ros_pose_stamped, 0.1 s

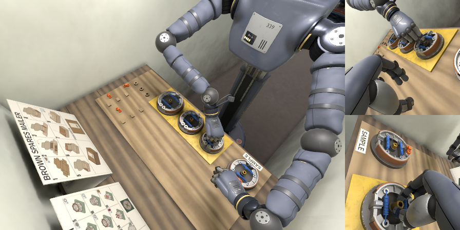R 405 124 70, 3 5 -100, 41 91 5, 2, tips 16 34 124, 17 59 126, 7 45 63, -10 43 56, -22 41 52. L 564 272 145, 2 -24 -97, 44 87 -21, 31, tips 15 -24 124, 24 -70 125, 7 -70 126, -10 -40 66, -22 -39 60. Base. Camera 806 240 800, -39 -40 -83, -75 66 3
right_pose: {position: {x: 0.4055, y: 0.1237, z: 0.0704}, orientation: {x: 0.211, y: 0.977, z: 0.026, w: 0.008}}
right_gripper: {position: 0.0021}
right_thumb: {thumb_x: 0.0159, thumb_y: 0.0344, thumb_z: 0.1238}
right_index: {index_x: 0.0173, index_y: 0.0586, index_z: 0.1255}
right_middle: {middle_x: 0.0068, middle_y: 0.0445, middle_z: 0.0632}
right_ring: {ring_x: -0.0100, ring_y: 0.0426, ring_z: 0.0564}
right_little: {little_x: -0.0216, little_y: 0.0414, little_z: 0.0516}
left_pose: {position: {x: 0.5643, y: 0.2721, z: 0.1446}, orientation: {x: 0.224, y: 0.967, z: -0.116, w: 0.035}}
left_gripper: {position: 0.0313}
left_thumb: {thumb_x: 0.0154, thumb_y: -0.0236, thumb_z: 0.1243}
left_index: {index_x: 0.0237, index_y: -0.0697, index_z: 0.1253}
left_middle: {middle_x: 0.0068, middle_y: -0.0701, middle_z: 0.1257}
left_ring: {ring_x: -0.0098, ring_y: -0.0402, ring_z: 0.0658}
left_little: {little_x: -0.0216, little_y: -0.0391, little_z: 0.0597}
base: {forward: 0.0000, left: 0.0000, turn_left: 0.000}

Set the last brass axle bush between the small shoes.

right_pose: {position: {x: 0.4058, y: 0.1210, z: 0.0590}, orientation: {x: 0.212, y: 0.977, z: 0.024, w: 0.007}}
right_gripper: {position: 0.0000}
right_thumb: {thumb_x: 0.0207, thumb_y: 0.0636, thumb_z: 0.1112}
right_index: {index_x: 0.0221, index_y: 0.0276, index_z: 0.1096}
right_middle: {middle_x: 0.0068, middle_y: 0.0446, middle_z: 0.0631}
right_ring: {ring_x: -0.0101, ring_y: 0.0432, ring_z: 0.0559}
right_little: {little_x: -0.0211, little_y: 0.0413, little_z: 0.0517}
left_pose: {position: {x: 0.5649, y: 0.2725, z: 0.1441}, orientation: {x: 0.224, y: 0.967, z: -0.117, w: 0.035}}
left_gripper: {position: 0.0312}
left_thumb: {thumb_x: 0.0155, thumb_y: -0.0235, thumb_z: 0.1243}
left_index: {index_x: 0.0236, index_y: -0.0691, index_z: 0.1253}
left_middle: {middle_x: 0.0068, middle_y: -0.0702, middle_z: 0.1256}
left_ring: {ring_x: -0.0098, ring_y: -0.0402, ring_z: 0.0651}
left_little: {little_x: -0.0214, little_y: -0.0391, little_z: 0.0597}
